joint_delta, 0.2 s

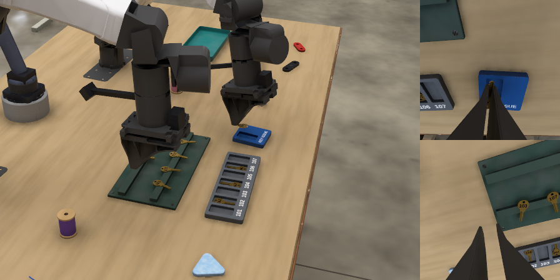R joints 16 18 89 69 91 16, 371 -203 96, 7 0 -100, 1 100 0, 16. L joints 28 43 62 63 92 15, 468 80 45, 21 -6 -98, 22 97 -2, 5. Camera 748 -953 684, -26 80 -54, 94 33 4

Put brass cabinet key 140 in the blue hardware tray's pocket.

L488520484493515550498
